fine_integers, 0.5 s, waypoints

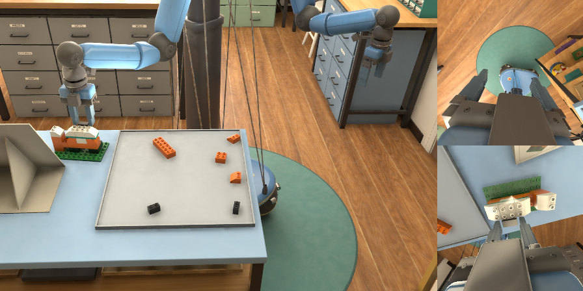R 74 -661 963, 0 0 -100, -73 -69 0, 40. L 551 217 1007, 0 0 -100, 0 -100 0, 94. Base. Camera 1158 -1092 1698, -58 55 -60, 67 74 2
7374,-66133,96257,28835,-12407,-27,3971,55063,21716,100730,-31415,0,6,9400,0,0,0

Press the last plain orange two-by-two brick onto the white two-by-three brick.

7635,-65973,97914,28839,-12407,-27,4005,55055,21710,100718,-31415,0,5,9400,2,10,4
